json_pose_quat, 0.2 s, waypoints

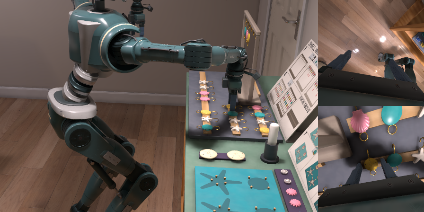R 452 -351 37, 2 2 -100, -47 -88 -3, 54. L 362 431 130, 0 0 -100, 0 -100 0, 110. Base. Camera -469 -1621 722, 39 82 -41, 91 -42 2
{"right": {"position": [0.452, -0.351, 0.037], "rotation": [0.012, -0.970, 0.243, -0.009], "gripper": 0.054}, "left": {"position": [0.362, 0.431, 0.130], "rotation": [0.000, -1.000, -0.001, -0.001], "gripper": 0.110}, "base": [0.000, 0.000, 0.000]}

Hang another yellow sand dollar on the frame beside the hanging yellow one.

{"right": {"position": [0.452, -0.351, 0.036], "rotation": [0.013, -0.971, 0.239, -0.009], "gripper": 0.031}}
